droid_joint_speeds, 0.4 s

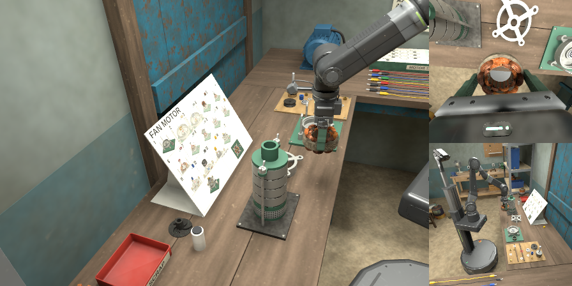R joints -36 23 105 0 52 4, 403 169 179, 0 0 -100, 53 -85 0, 100. Torso joints 470. Base. Camera -5 920 726, 63 -54 -56, -69 -72 -9

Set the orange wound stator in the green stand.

[-0.01, 0.00, 0.00, 0.00, 0.00, 0.01, 0.19, 0.000, 0.131, -0.224, 0.000]
